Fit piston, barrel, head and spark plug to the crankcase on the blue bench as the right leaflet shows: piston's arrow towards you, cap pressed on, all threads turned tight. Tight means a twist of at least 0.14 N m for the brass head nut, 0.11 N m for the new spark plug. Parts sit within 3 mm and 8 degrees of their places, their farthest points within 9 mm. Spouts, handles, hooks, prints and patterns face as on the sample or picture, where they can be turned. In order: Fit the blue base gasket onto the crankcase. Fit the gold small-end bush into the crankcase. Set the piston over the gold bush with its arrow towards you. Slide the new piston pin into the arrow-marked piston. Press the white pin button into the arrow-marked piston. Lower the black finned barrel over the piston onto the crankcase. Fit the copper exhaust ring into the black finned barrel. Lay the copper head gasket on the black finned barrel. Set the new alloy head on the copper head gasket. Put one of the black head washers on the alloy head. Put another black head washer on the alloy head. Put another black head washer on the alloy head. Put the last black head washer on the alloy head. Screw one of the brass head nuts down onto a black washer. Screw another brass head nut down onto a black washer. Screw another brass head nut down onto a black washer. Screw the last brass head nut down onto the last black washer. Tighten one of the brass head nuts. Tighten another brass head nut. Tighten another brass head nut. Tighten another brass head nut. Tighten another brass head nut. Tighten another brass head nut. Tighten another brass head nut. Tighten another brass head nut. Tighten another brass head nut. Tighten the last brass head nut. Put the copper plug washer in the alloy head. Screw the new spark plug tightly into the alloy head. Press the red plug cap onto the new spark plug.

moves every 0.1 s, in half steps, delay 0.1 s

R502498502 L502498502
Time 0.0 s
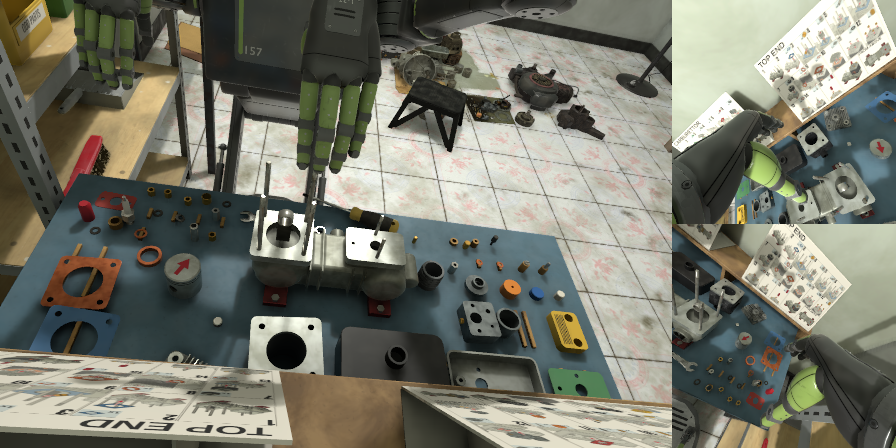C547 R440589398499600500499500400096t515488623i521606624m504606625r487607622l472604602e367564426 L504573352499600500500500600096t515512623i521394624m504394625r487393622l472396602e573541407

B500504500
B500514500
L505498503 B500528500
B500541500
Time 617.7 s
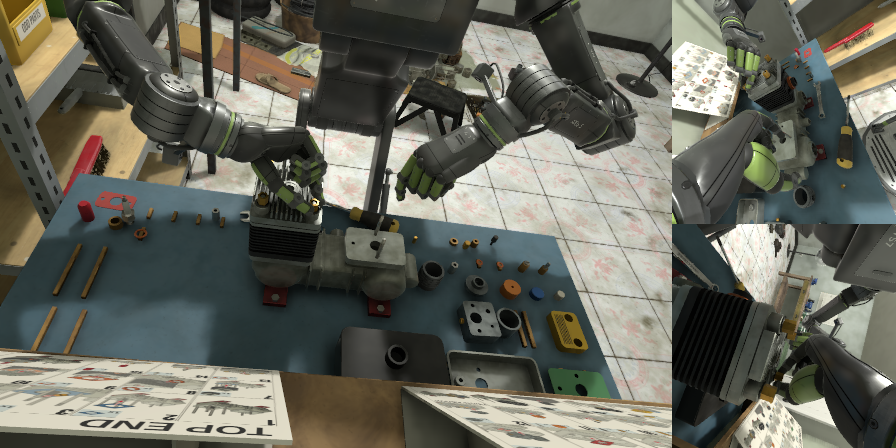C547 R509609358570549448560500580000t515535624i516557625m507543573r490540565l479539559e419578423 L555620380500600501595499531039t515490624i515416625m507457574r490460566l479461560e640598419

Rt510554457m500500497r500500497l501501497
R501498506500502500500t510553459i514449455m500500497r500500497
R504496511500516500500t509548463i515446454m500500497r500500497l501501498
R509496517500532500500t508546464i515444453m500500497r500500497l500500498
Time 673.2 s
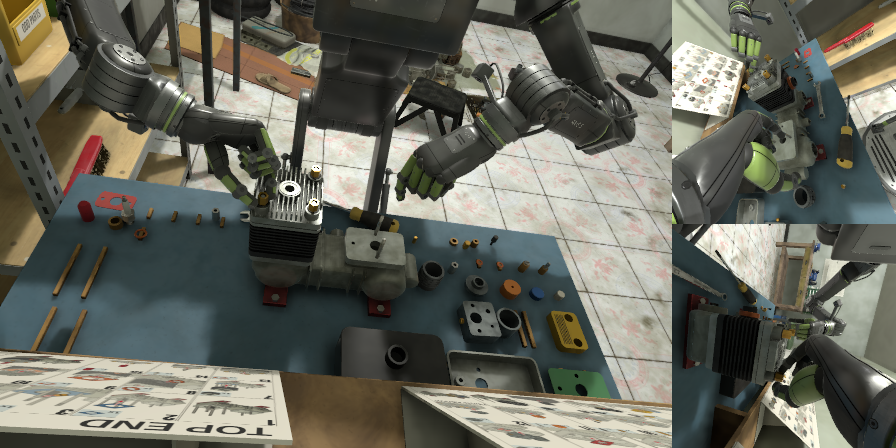C547 R491609359555557439576494564005t515532624i516561626m506543574r490540566l479539559e412578436 L555620380500600501595499531039t515490624i515416625m507457574r490460566l479461560e640598419

Rt500504500i500499499
Rt500499500i500496499
Rt502522491i504474489m500500498r500500499l500501499
Rt506542475i510455471m500500497r500500497l501500497
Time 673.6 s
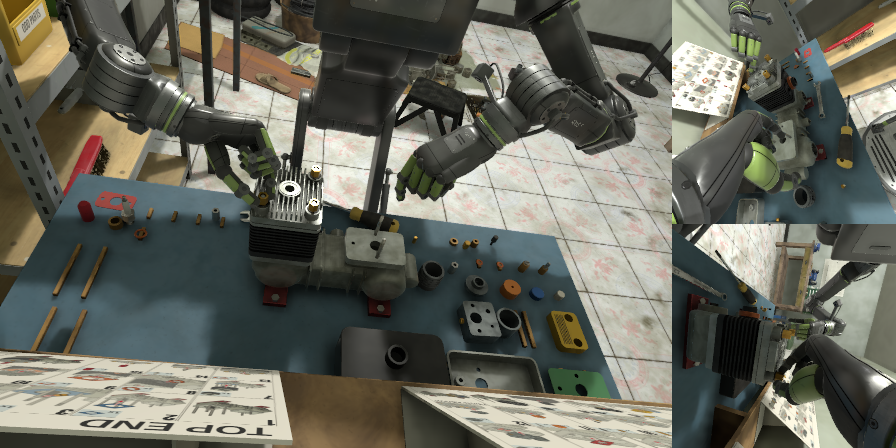C547 R491609359556557439576494564002t515534624i516559626m506544574r490540566l479539559e412578436 L555620380500600501595499531039t515490624i515416625m507457574r490460566l479461560e640598419

Rt509553459i513447453m500500497l501500497
Rm500500497r500500497l501500497
R503498506500502500500t510549462m500500497r500500497
R508496509500518500500t510546464i515444451m500500497r500500497l500500498
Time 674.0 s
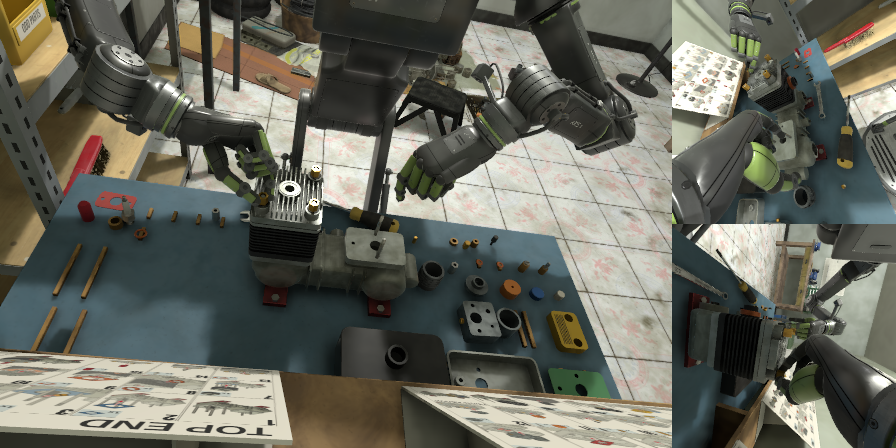C547 R490609358555556438577494563000t515541622i516562625m506544570r490540562l479539555e412578436 L555620380500600501595499531039t515490624i515416625m507457574r490460566l479461560e640598419

R513496512500536502500t509544466m500500497r500500497l500500498
R513496514500544502500e480468532
R513496512500542500500t510545465i515444453m500500497r500501497l500501498e483466526
R510494508500526498500
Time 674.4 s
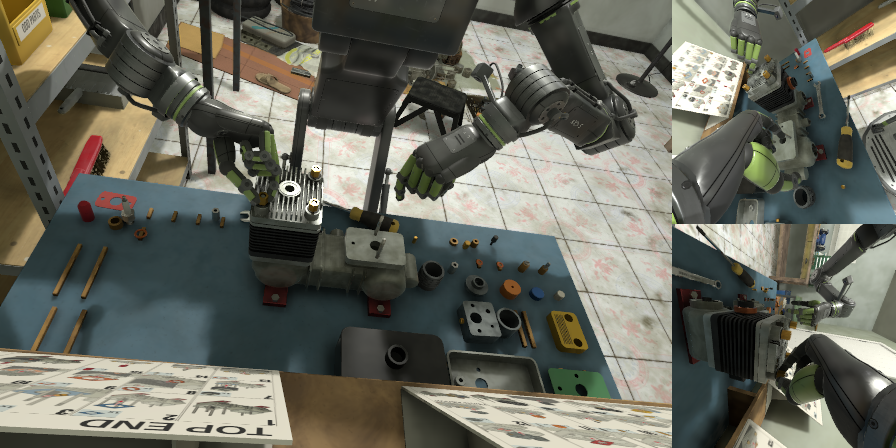C547 R491609358534558426592495538000t513540622i516560624m506544567r490540558l479540553e408572442 L555620381500600501595499531039t515490624i515416625m507457574r490460566l479461560e640598420

R507494507t512547463i514445455m500500497
Ri514445456r499501499l500501499
R507494507498502500500
Rm500501499r500501499l500501499
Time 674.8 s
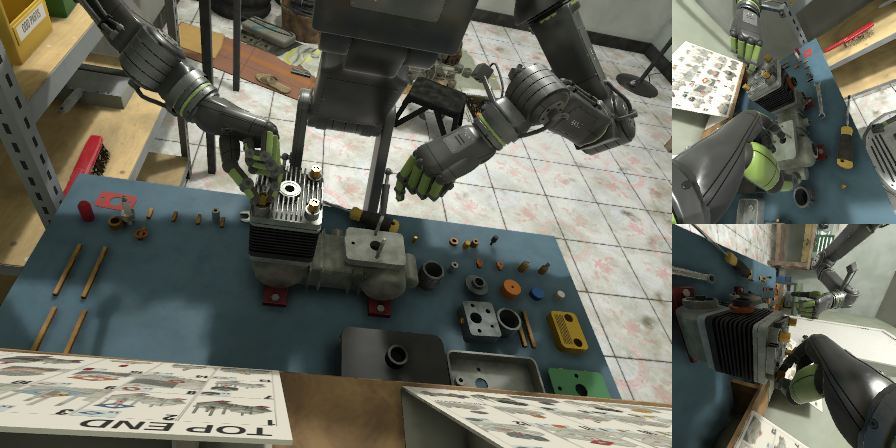C547 R491609358532557425593494535000t513540622i516560624m506544564r490541557l478541552e408571443 L555620380500600501595499531039t515490624i515416625m507457574r490460566l479461560e640598420

hold
R505494507500502500500
R507496507500510500500r499502499
R509496506500518502500
R507494507500514500500
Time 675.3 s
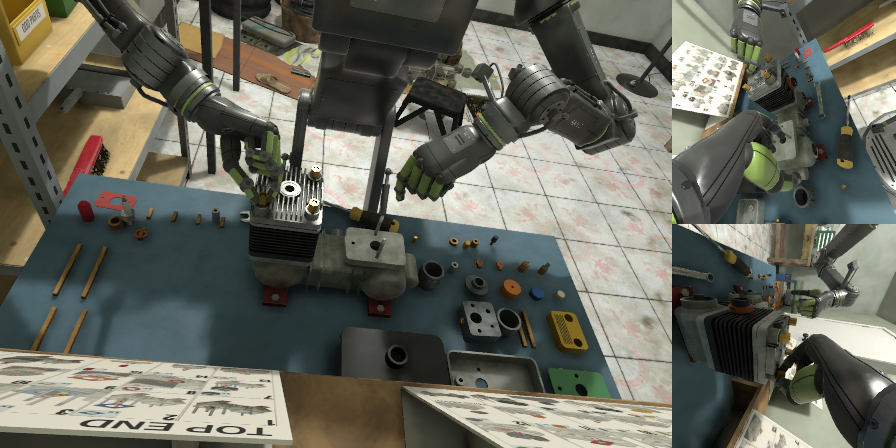C547 R491609358529557423595494532000t513540622i516560624m506545563r490542556l478541551e408571443 L555620380500600501595499531039t515490624i515416625m507457574r490460566l479461560e640598420

R507494507
R507494507498502500500
Rt514548462
hold
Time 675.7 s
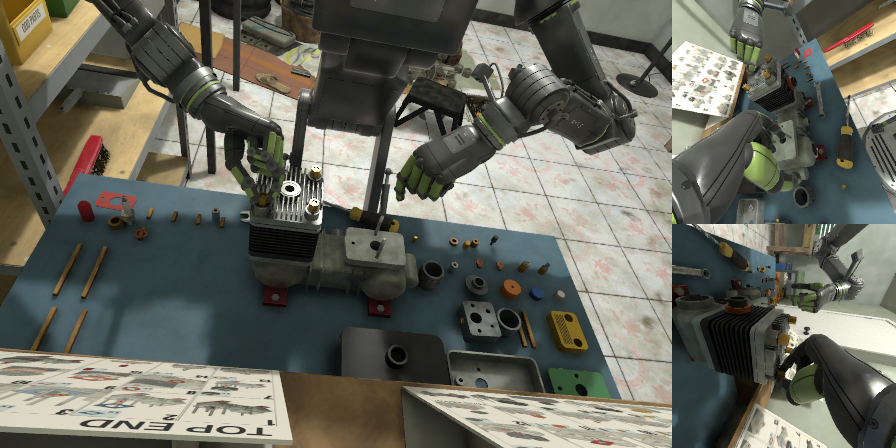C547 R491610358525557422596494526000t512539622i516560624m506545563r489543555l478542551e407569443 L555620380501600501595499531039t515490624i515416625m507457574r490460566l479461560e640598420

Rt511541474i510455472
Rt503515494i503482494
Rt500499500i500501500
Rt500500499i499506501
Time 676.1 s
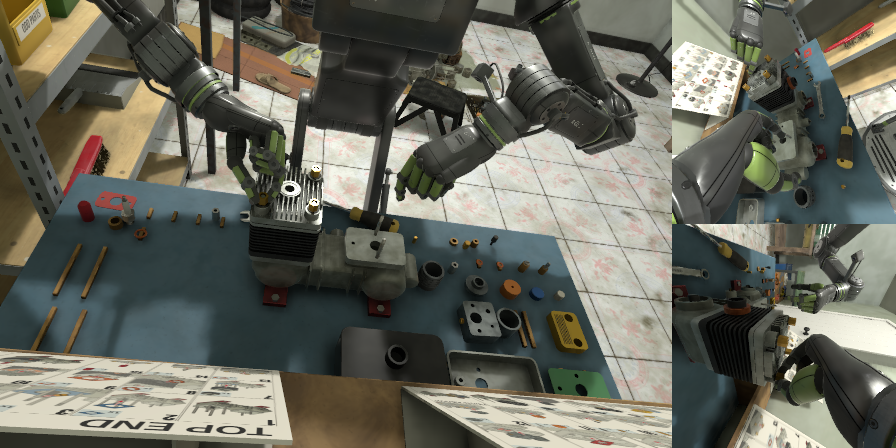C547 R492609359525557422596494526001t512535624i517557624m506545563r489543555l478542551e407570443 L555620380500600501595499531039t515490624i515416625m507457574r490460566l479461560e640598420

Rt500501498i499507500
hold
Ri500499500
Ri500495500
